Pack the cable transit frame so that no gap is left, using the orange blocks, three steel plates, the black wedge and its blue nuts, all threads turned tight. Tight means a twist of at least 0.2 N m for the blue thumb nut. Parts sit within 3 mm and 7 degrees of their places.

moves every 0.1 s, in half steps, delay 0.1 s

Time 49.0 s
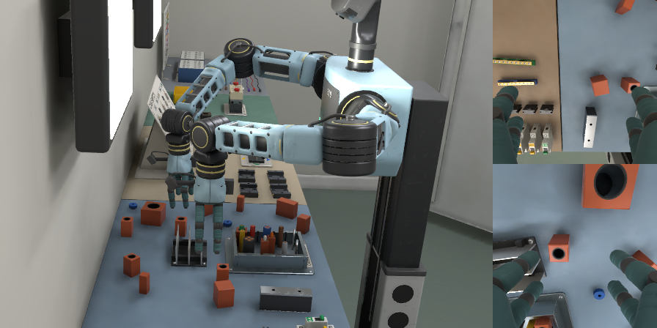C522 R463687656507600499508500600072t519456631i519544631m481545631r481456631e502598710 L490658547500600500494500600112t519566631i519434631m481434631r481566631e551590503

R406522554501508512500
R444532533
R475528514
R492518503502500504500
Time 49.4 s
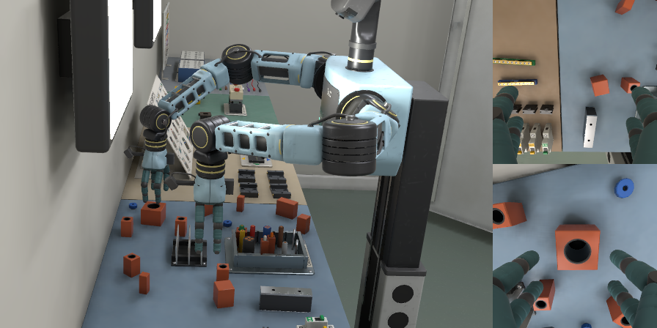C522 R445690665501600499513501599072t519456631i519544631m481545631r481456631e501602707 L490658547500600500494500600112t519566631i519434631m481434631r481566631e551590503

hold
hold
hold
R504498502
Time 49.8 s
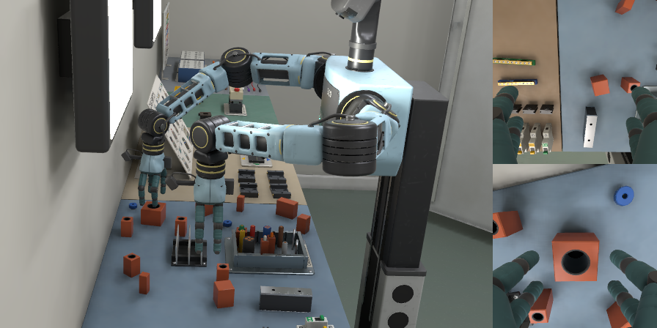C522 R444692666499600500513500599072t519456631i519544631m481545631r481456631e501604706 L490658547500600500494500600112t519566631i519434631m481434631r481566631e551590503

hold
hold
hold
hold
R502514498
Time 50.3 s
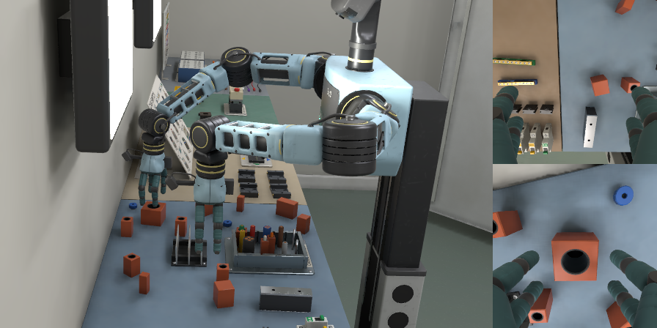C522 R444692666499600500513500599072t519456631i519544631m481545631r481456631e501603706 L490658547500600500494500600112t519566631i519434631m481434631r481566631e551590503

R504528496500500498500
R504540496
R504542498
R504538500
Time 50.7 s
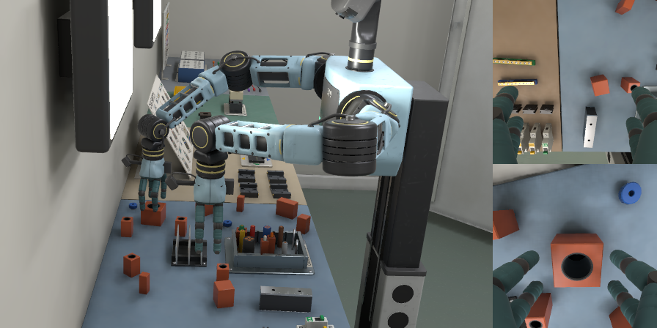C522 R444697665500600500513500599072t519456631i519544631m481545631r481456631e501606705 L490658547500600500494500600112t519566631i519434631m481434631r481566631e551590503

R504532500t500506500i500495500m500493500r500506500
R504522502t500512500i500489500m500487500r500512500
Ri500489500r500512500
Rt500506500i500493500m500498500r500506500
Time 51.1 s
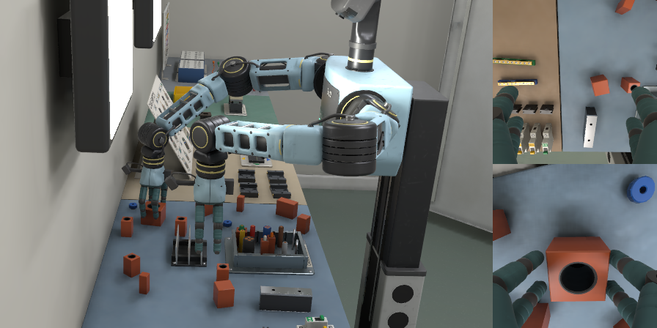C522 R444702665500600500513500599057t519465631i519537632m481537631r481464631e500610703 L490658547500600500494500600112t519566631i519434631m481434631r481566631e551590503

R502500500t500504499i500491499m500490499r500509499
Rt500515496i500475494m500474494r500525494
Rt500525492i500460486m500459486r500539486
Rt500525493r500539486
R504494502
R504474502
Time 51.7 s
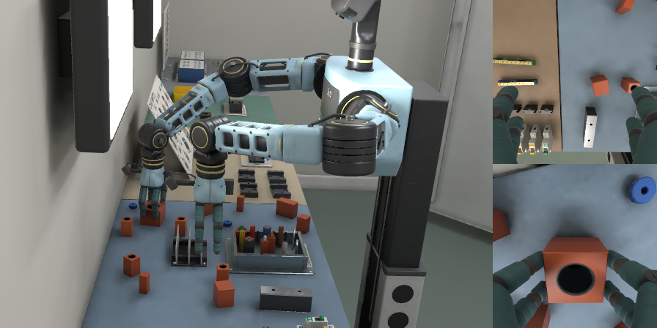C522 R444702665500600500513500599053t519466630i519535631m481535631r481466631e500610702 L490658547500600500494500600112t519566631i519434631m481434631r481566631e551590503

R504448500
R506420496
R517404491500498500500
R533406478500482500500
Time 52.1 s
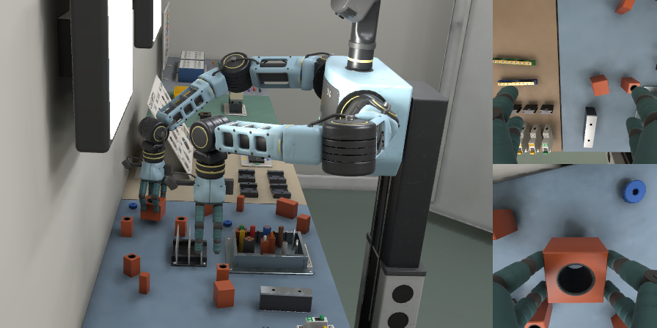C522 R445696665500600500513500599053t519466630i519535631m481535631r481466631e501606705 L490658547500600500494500600112t519566631i519434631m481434631r481566631e551590503

R554420465500462500500
R579446447500440498500e507458514
R598468432500426498500e504468504
R611484423500418498500e499478492
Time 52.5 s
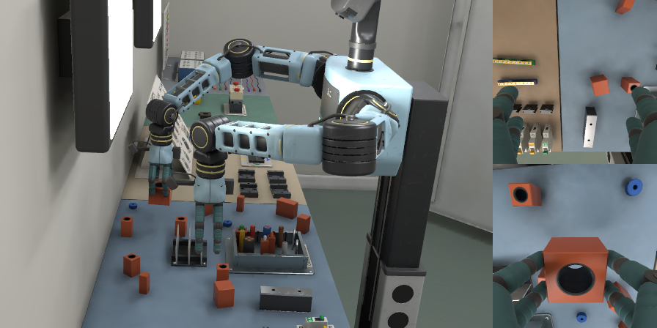C522 R454682658500600500490500599053t519466630i519535631m481535631r481466631e502595710 L490658547500600500494500600112t519566631i519434631m481434631r481566631e551590503

R617494417500414498500e497482486
R622498415500414498500e492484471
R624498416500414498500e488490461
R624498416498414498500e487494453
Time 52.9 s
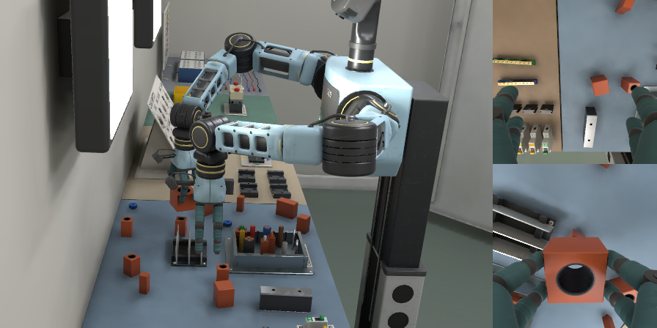C522 R470680646500600501450499586053t519466630i519535631m481535631r481466631e502593708 L490658547500600500494500600112t519566631i519434631m481434631r481566631e551590503

R622498415498412498500
R622500415498412498500
R622500415500414498500
R624500416500414498500
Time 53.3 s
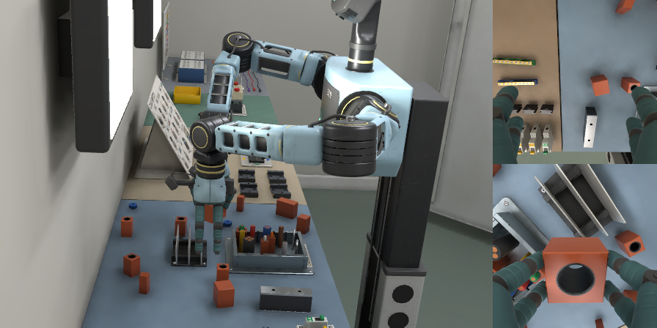C522 R490680632500600501414499551053t519466630i519535631m481535631r481466631e500591700 L490658547500600500494500600112t519566631i519434631m481434631r481566631e551591503

R617498419498418498500
R596504436498432498500
R569510454498452500500
R540510476498472500500
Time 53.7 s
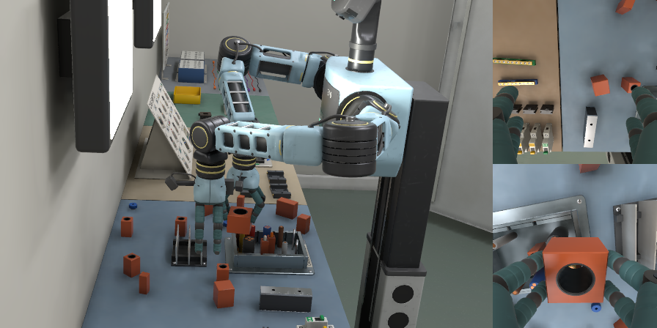C522 R509681618500600501400500506053t519466630i519535631m481535631r481466631e498592686 L490658547500600500494500600112t519566631i519434631m481434631r481566631e551591503

hold
hold
hold
hold
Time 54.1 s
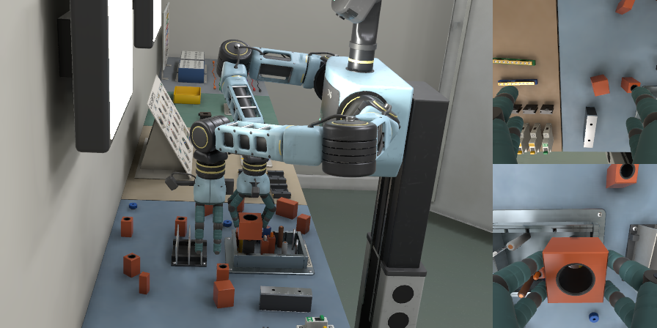C522 R514682615500600500400500494053t519466630i519535631m481535631r481466631e498594681 L490658547500600500494500600112t519566631i519434631m481434631r481566631e551590503

hold
R502500502
R502504504502500500500
R504508504
R504508506502498502500
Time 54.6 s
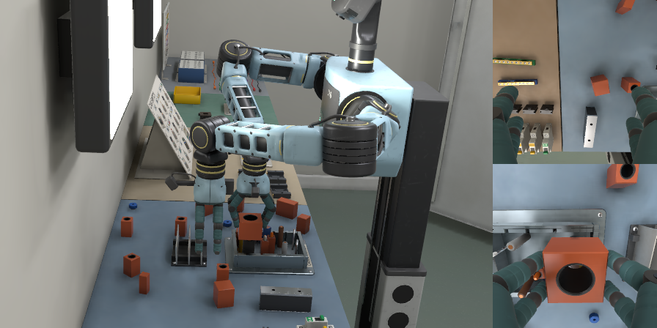C522 R514682615500600500400500494053t519466630i519535631m481535631r481466631e498594681 L490658547500600500494500600112t519566631i519434631m481434631r481566631e551591503

R504508504
R504510504
R502510502
R502512502
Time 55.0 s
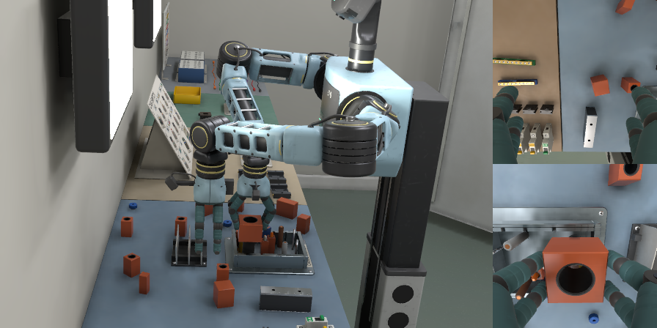C522 R514684615499600501400499493053t519466630i519535631m481535631r481466631e498595681 L490658547500600500494500600112t519566631i519434631m481434631r481566631e551591503

R502512502
R502512502
R502512502
R502512502
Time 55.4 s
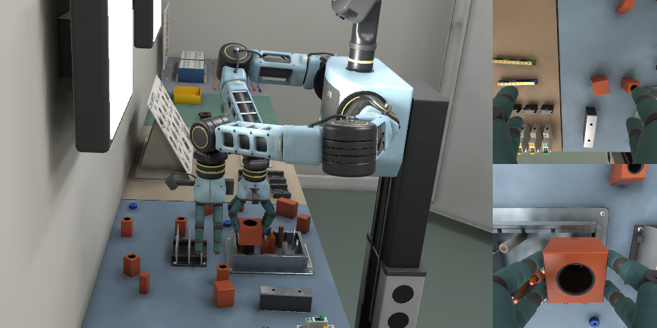C522 R514687615499600501400499493053t519466630i519535631m481535631r481466631e498596680 L490658547500600500494500600112t519566631i519434631m481434631r481566631e551591503

R502512502
R502510502
R502510502
R504512502
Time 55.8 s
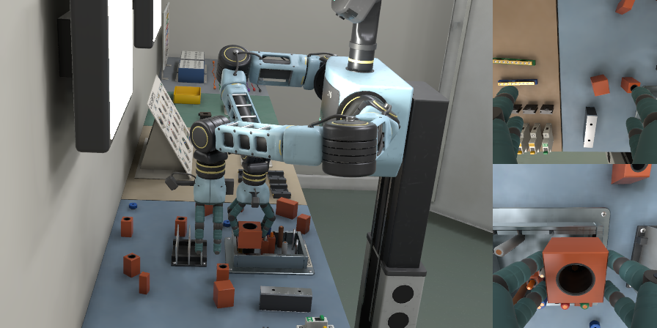C522 R514689615499600501400499493053t519466630i519535631m481535631r481466631e498598679 L490658547500600500494500600112t519566631i519434631m481434631r481566631e551591503

R504512502
R502512502
R502512502
R502512502
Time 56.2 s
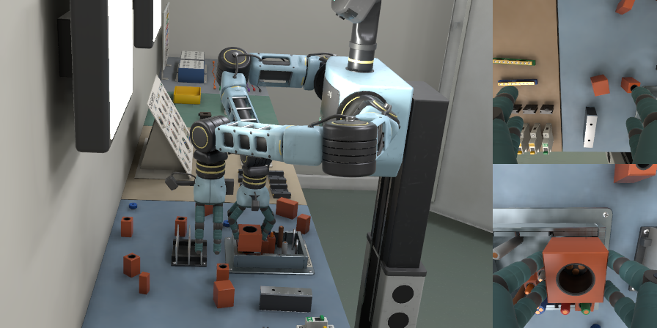C522 R514691615499600501400499493053t519466630i519535631m481535631r481466631e498599679 L490658547500600500494500600112t519566631i519434631m481434631r481566631e551591503

R502512502
R502510502t500523495m500461486
R502508502
hold
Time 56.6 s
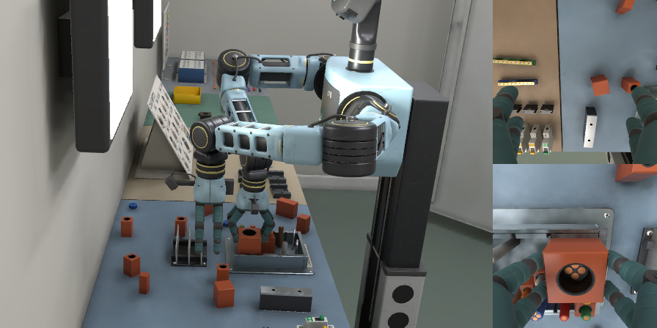C522 R514694615499600501400499493053t519466630i519535631m481535631r481466631e498600678 L490658547500600500494500600112t519566631i519434631m481434631r481566631e551591503

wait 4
R504500504
hold
hold
Rt500518497i500470492m500469492r500529492
R504500504t500506499i500489498m500489498r500510498
Rt500499500i500501500m500501500r500499500
Rt500497500i500503500m500503500r500497500
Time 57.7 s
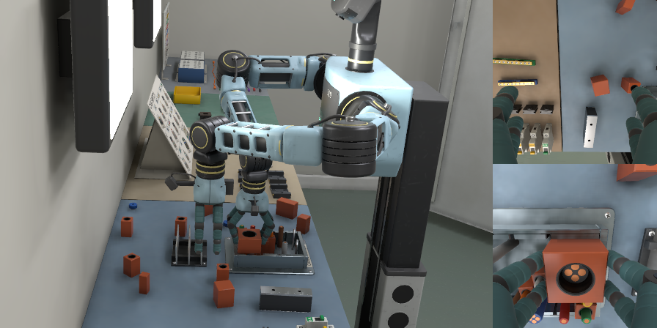C522 R514694615499600501400499493053t519466630i519536631m481535631r481466631e498600678 L490658547500600500494500600112t519566631i519434631m481434631r481566631e551591503

Rt500496500i500504500m500504500r500495500
hold
Rr500494500
Rt500499500i500501500r500493500
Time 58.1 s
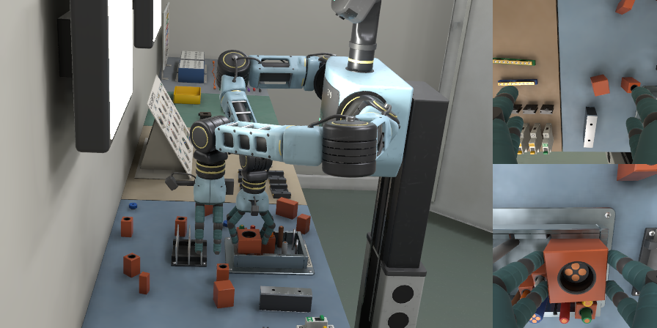C522 R514694615499600501400499493062t519462630i519540631m481540631r481466630e498600678 L490658547500600500494500600112t519566631i519434631m481434631r481566631e551591503

Rt500499500m500499500r500492500
Rm500499500r500491501
Rt500497500i500502500m500502500r500488500
Rr500486500
Rr500485500
Rr500484500
Rr500483500
Rt500499501r500482500
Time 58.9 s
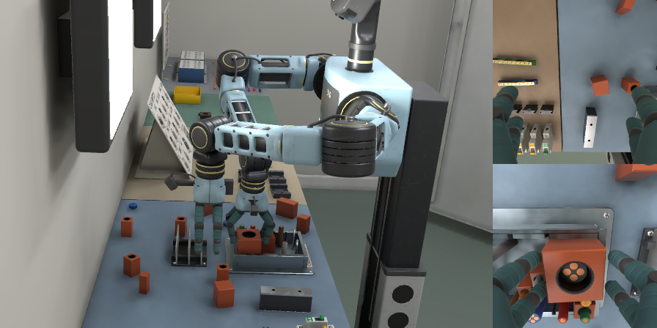C522 R514694615499600501400499493067t518459631i519542631m481542631r481464631e498600678 L490658547500600500494500600112t519566631i519434631m481434631r481566631e551591503

R508498504r500481499
R508480506r500480499
R505462514502504500500t500505500i500495500m500494500r500493500
R489454541504516500500t500504500r500498500e500462536
R469458574508530500500t500505500i500495500r500499500
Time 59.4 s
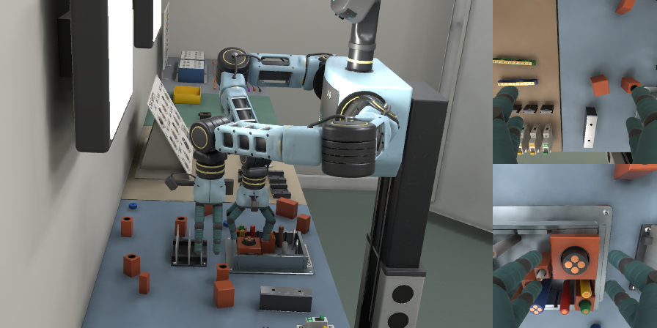C522 R514689617499600502400499495062t518461631i519539631m481538631r481455631e498597681 L490658547500600500494500600112t519566631i519434631m481434631r481566631e551591503

R449474607510542499500t500505500i500495500m500496500
R440486628514550497500t500507499i500489499m500489499r500510500
R435494640514554497500t500503500i500497500m500498500r500505500
R437498646516556495500t500504500i500494500m500494500r500506500
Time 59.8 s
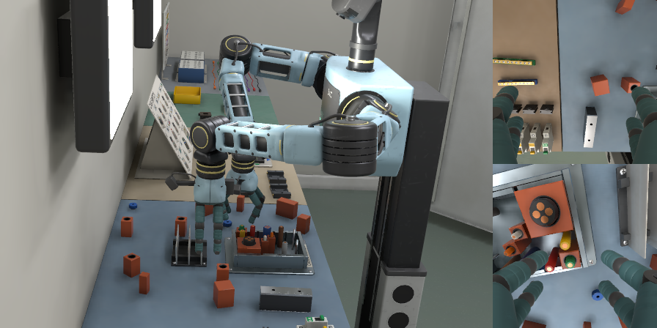C522 R506686634501600508402500518050t519467631i519532631m481532631r481459631e498593693 L490658547500600500494500600112t519566631i519434631m481434631r481566631e551590503

R437498646514556495500t500499501i500503501m500503501r500505500
R435498646514556495500t500499500i500503500
R433498646514554493500t500498500e544514599
R435500646515554491500m500502500e546528591
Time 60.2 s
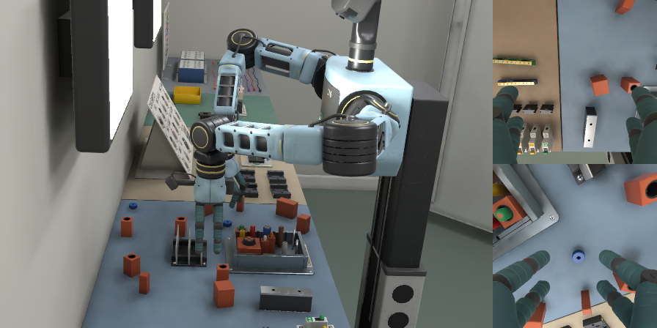C522 R495686658508599514412500548050t518467631i519533631m481533631r481464631e504591712 L490658547500600500494500600112t519566631i519434631m481434631r481566631e551590503

R435504644515556491500e545536579
R441508635513552491500
R458520602510538493500
R474532563506522496500
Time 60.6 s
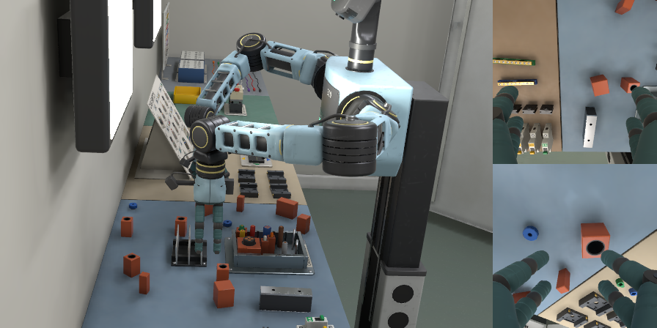C522 R484686681518597516431501573052t518466631i519535631m481534631r481465631e512596726 L490658547500600500494500600112t519566631i519434631m481434631r481566631e551591503

R488528527
hold
hold
hold
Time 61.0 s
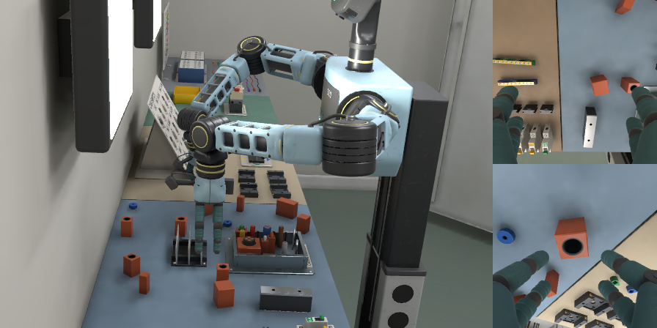C522 R481690686521596517436500577052t518466631i519535631m481534631r481465631e513598728 L490658547500600500494500600112t519566631i519434631m481434631r481566631e551591503

R504500502
hold
R504508500500494500500
R504522494498480502500
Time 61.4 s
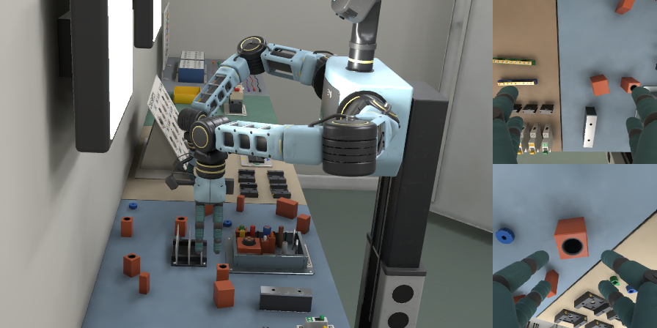C522 R482691686520596517436500577052t518466631i519535631m481534631r481465631e513598728 L490658547500600500494500600112t519566631i519434631m481434631r481566631e551591503

R504536492498476502500
R504542492500480502500e491530489 Le498500500
R502542496e495536492
R504540498
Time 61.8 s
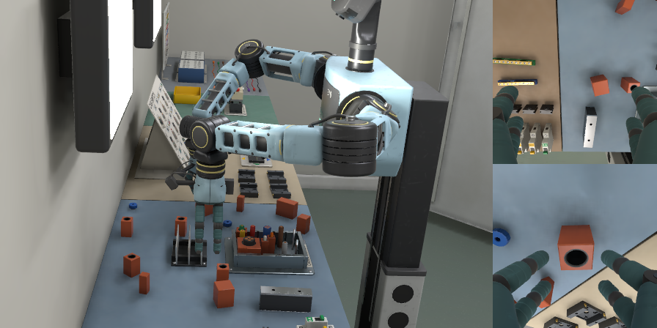C522 R482696685518597519428500569052t518466631i519535631m481534631r481465631e511601727 L490658547500600500494500600112t519566631i519434631m481434631r481566631e551591503

R502530500t500512500i500488500m500488500r500512500
R502518500
Rt500512500i500488500m500488500r500512500
Rt500503500i500499500m500494500
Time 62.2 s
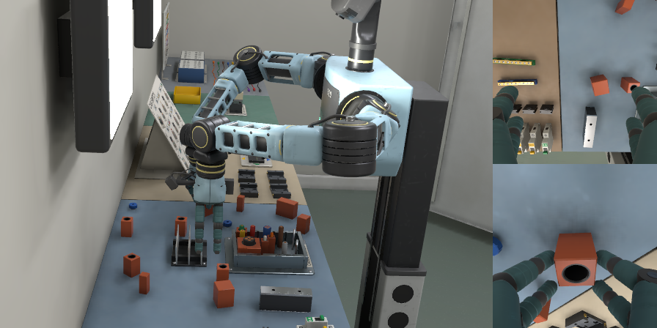C522 R482701685517597519427500568036t518475632i519527631m481526631r481474632e511605725 L490658547500600500494500600112t519566631i519434631m481434631r481566631e551591503

Rt500506497i500491497m500492497r500508497
Rt500512495i500481494m500483494r500516494
Ri500481494m500485494r500513495
Rt500513496i500480494m500488496r500511496
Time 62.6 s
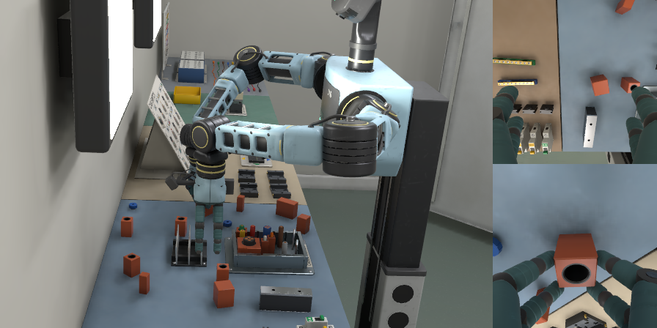C522 R482701685517597519427500568034t519476630i519526631m481517629r481482630e511605725 L490658547500600500494500600112t519566631i519434631m481434631r481566631e551591503

R502486502i500478494m500498500r500507498
R502464502i500478493m500502501r500505498
R504434498i500477493m500503502r500504499
R510412493
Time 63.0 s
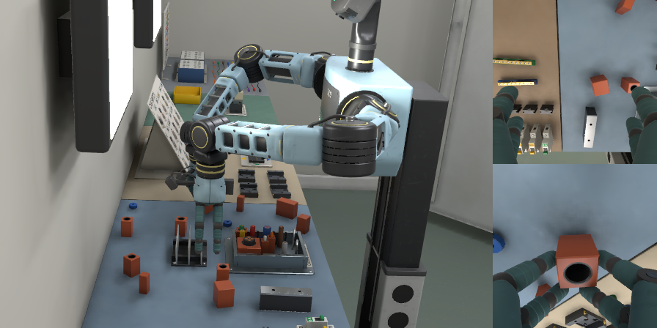C522 R482698685517597519427500568034t519477630i519527631m481513628r481486628e511604726 L490658547500600500494500600112t519566631i519434631m481434631r481566631e551591503

R523404477500492500500t500513497i500476492m500500501r500504499
R543410457500480498500t500514496i500473491m500497499r500507498
R564430430500466498500t500516495i500471489m500494498r500509497
R584456407500454498500t500517494i500472489m500494497r500510496e471476458
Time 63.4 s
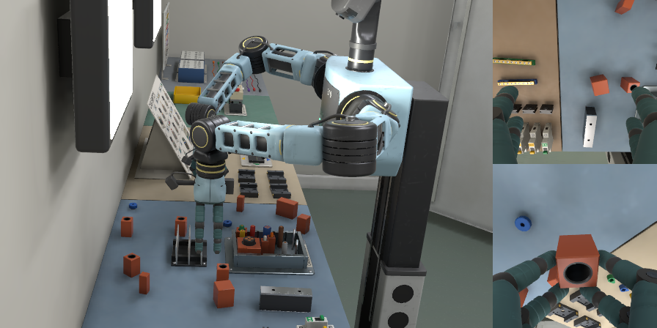C522 R486683680516597520423499564033t519478630i519527631m481512628r481486629e514598729 L490658547500600500494500600112t519566631i519434631m481434631r481566631e551591503

R599478392500448500500m500495498r500507497
R607492384500446498500t499516495i500473490m500497499r500500501
R610498383500444498500m500499500r500497502
R612500383500444498500
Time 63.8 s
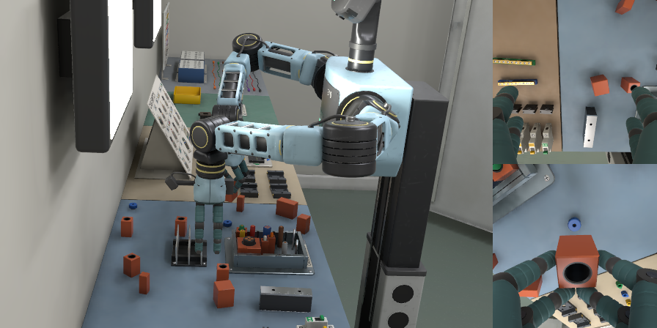C522 R502679663509597524408499539033t519478630i519527631m481509627r481492627e508595721 L490658547500600500494500600112t519566631i519434631m481434631r481566631e551591503

R612502383498444498500i500472489m500501500
R610500383498446498500
R599504396498452498500
R575510423498464498500
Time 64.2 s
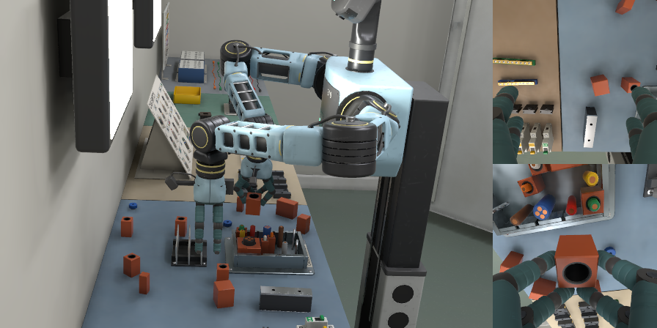C522 R519679643501596526400499507033t519477630i519526631m481509627r481492627e499597700 L490658547500600500494500600112t519566631i519434631m481434631r481566631e551591503

R549512453498478500500
R525510478
R512504493498496500500
R504502500
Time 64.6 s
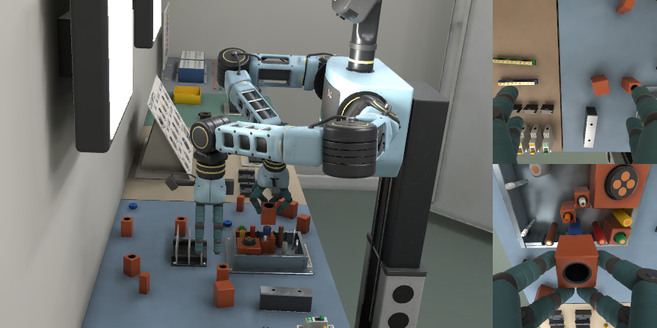C522 R527681635498596526400499494033t519477630i519526631m481510627r481492627e497600685 L490658547500600500494500600112t519566631i519434631m481434631r481566631e551591503

Rt500517494m500501501r500497501
hold
R502498500498500500500
hold
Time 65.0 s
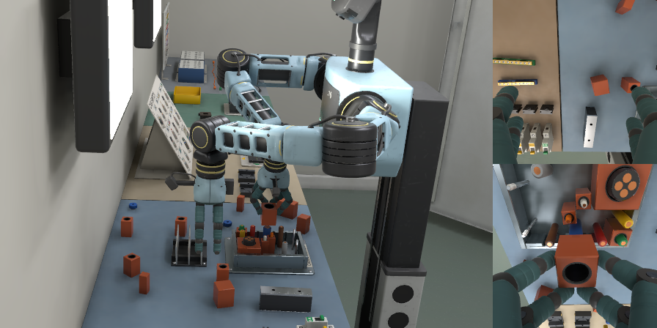C522 R527681635498597526400500494033t519477630i519526631m481510628r481491627e497600685 L490658547500600500494500600112t519566631i519434631m481434631r481566631e551591503

R502500504496500500500
R502504506492500500500
R502508506490500501500m500502501r500496502
R502510506488500501500
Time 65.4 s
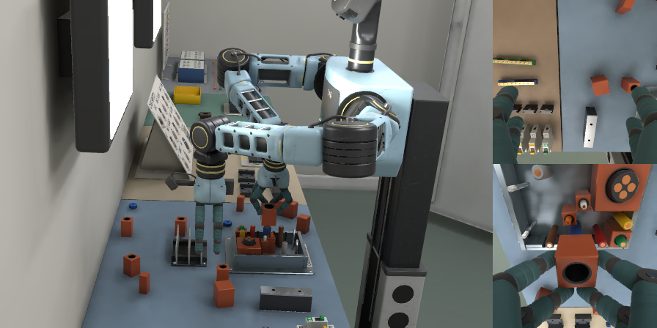C522 R527682635498597522400500494033t519477630i519526631m481510628r481491627e498600687 L490658547500600500494500600112t519566631i519434631m481434631r481566631e551591503

R502512504488500501500e501498518
R504512504492500501500
R504512504
R502512502
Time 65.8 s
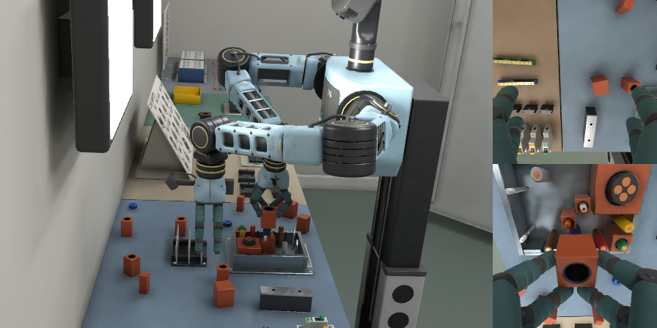C522 R527684635497598517400498494033t519477630i519526631m481510628r481491628e498600689 L490658547500600500494500600112t519566631i519434631m481434631r481566631e551591503

R502512502
R502512502i500472488r500498501
R502512502
R502514502
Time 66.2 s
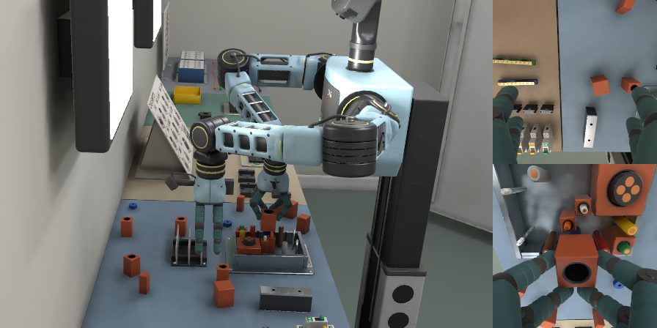C522 R527686635497598517400498494033t519477630i519526631m481510628r481491628e498601689 L490658547500600500494500600112t519566631i519434631m481434631r481566631e551591503

R502514502
R502514502
R502512502
R502512500
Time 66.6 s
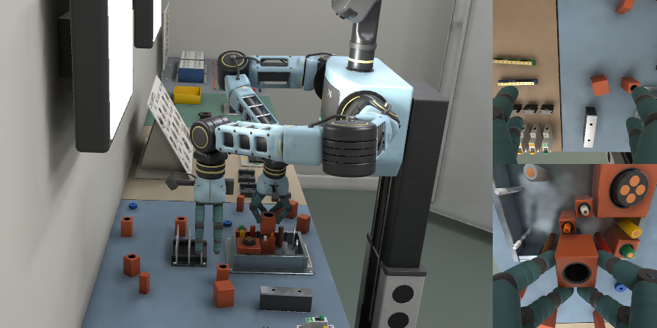C522 R527688635497598517400498494033t519477630i519526631m481510628r481491628e498603688 L490658547500600500494500600112t519566631i519434631m481434631r481566631e551591503

R502512500
R502512502
R502514502
R502514502t499518493
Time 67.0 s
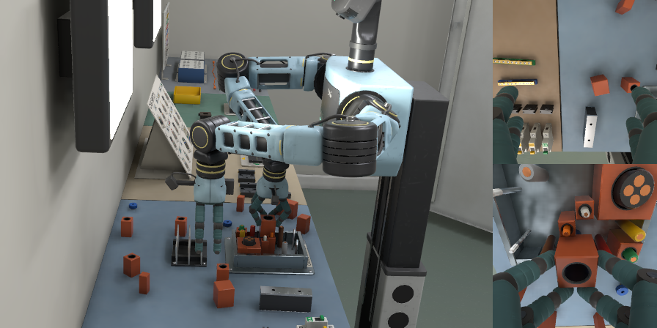C522 R527691635497598517400498494033t519477630i519526630m481510628r481491628e498604688 L490658547500600500494500600112t519566631i519434631m481434631r481566631e551591503

R504514500
R502512500
R502512502
R502512502
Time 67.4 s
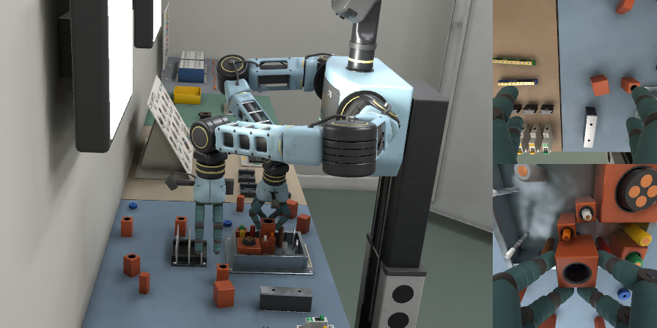C522 R527693635497598517400498494033t519477630i519526630m481510628r481491628e498606687 L490658547500600500494500600112t519566631i519434631m481434631r481566631e551591503

R502512502
R502514500
R502514500
R502514502
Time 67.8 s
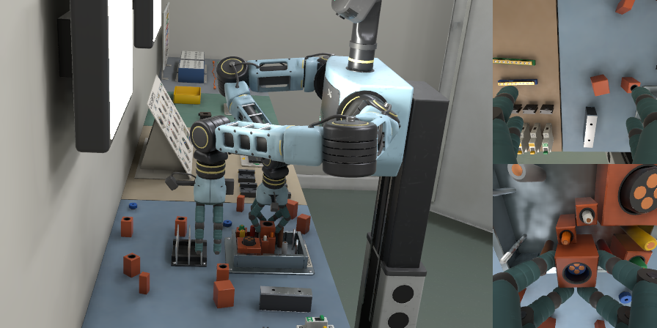C522 R527696635498598517400499494033t519477630i519526630m481510628r481491628e498607687 L490658547500600500494500600112t519566631i519434631m481434631r481566631e551591503

R502512502
R502512500
R502512500
R502512502
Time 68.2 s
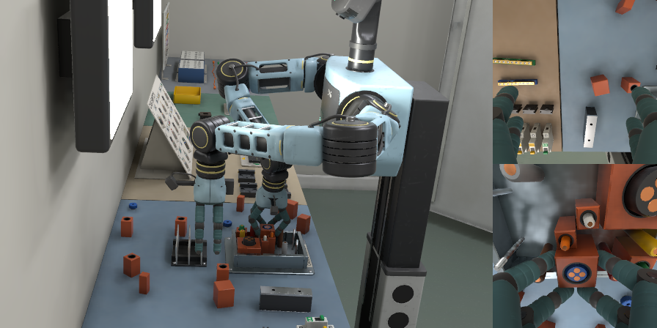C522 R527698635497598517400498494033t519477630i519526630m481510628r481491628e498608686 L490658547500600500494500600112t519566631i519434631m481434631r481566631e551591503

R502514502
R502514502
R502510500
hold
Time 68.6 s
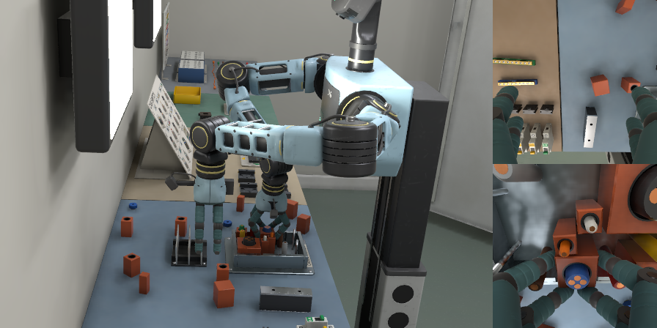C522 R527700635498598517400499494033t519477630i519526630m481510628r481491628e498610686 L490658547500600500494500600112t519566631i519434631m481434631r481566631e551591503

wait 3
Rt500514495i500478493m500501501
R502500502t500505498i500492498m500501500r500499500
Rt500499500i500501500
Rt500497500i500503500m500504500r500497500
Rt500495500i500505500m500506501r500494501
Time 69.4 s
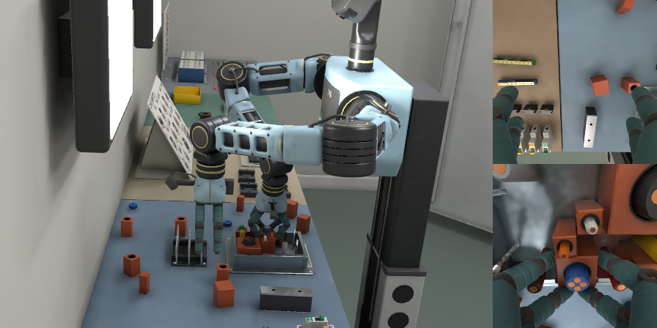C522 R527700635497598517400498494035t519476630i519528631m481510628r481491627e498610686 L490658547500600500494500600112t519566631i519434631m481434631r481566631e551591503

R500500500t500492500i500507500m500518502r500481502
Rt500495500i500505500m500522502r500476503
Rt500499501i500500501m500523503r500475503
Rt500499501m500521501r500477501
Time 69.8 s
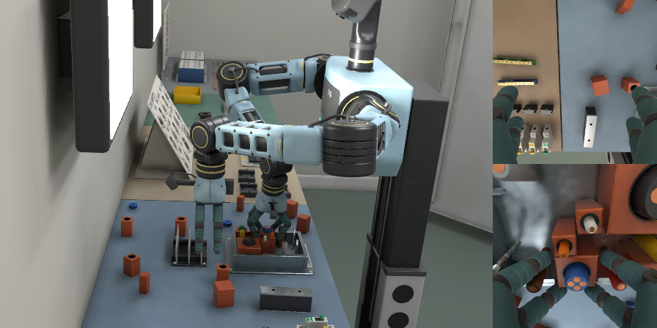C522 R527700635497598517400498494048t519469630i519533631m481522629r481479629e498610686 L490658547500600500494500600112t519566631i519434631m481434631r481566631e551591503

R504502502i500498500m500515501r500477501
R504500504i500499500r500480501
R504482504m500497501r500486501
R502462504m500492500r500492501
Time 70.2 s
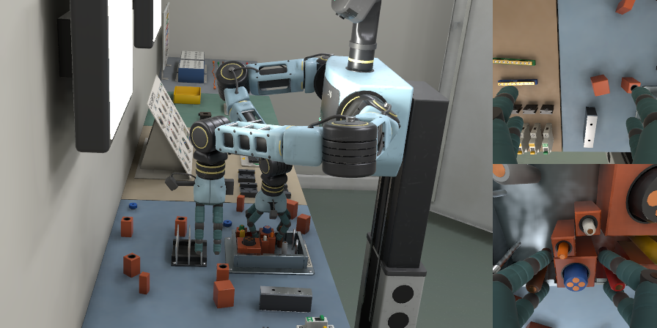C522 R527700635498598517400499494047t519469631i519532631m481540631r481461630e498610686 L490658547500600500494500600112t519566631i519434631m481434631r481566631e551591503

R498438504r500505501
R488430505t500502500i500498500m500495500r500506501
R459436511506504500500m500495500r500512500
R425452521512506501500i500498500r500512500
